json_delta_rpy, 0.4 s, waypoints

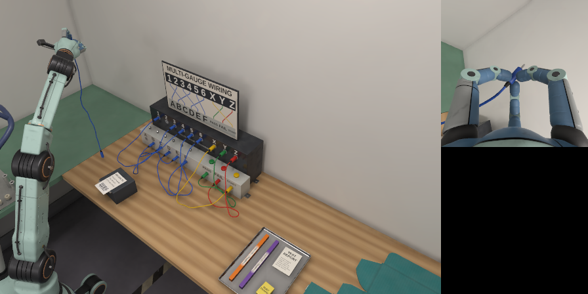R 563 367 598, 65 76 -1, 65 -56 51, 11, tips 0 -14 132, 11 6 132, -12 7 132. Base. Camera -121 -981 1186, 58 49 -65, 63 -78 -3

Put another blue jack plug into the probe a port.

{"arm": {"position": {"x": -20.8, "y": -31.7, "z": -91.2}, "rotation": {"roll": -10.5, "pitch": 9.0, "yaw": 2.1}, "grip": 0.00, "thumb": {"thumb_x": -1.0, "thumb_y": 10.0, "thumb_z": -7.0}, "index": {"index_x": -4.2, "index_y": -2.1, "index_z": -2.2}, "middle": {"middle_x": 11.0, "middle_y": -12.0, "middle_z": -11.0}}, "base": {"forward": 0.0, "left": -0.2, "turn_left": 0.0}}
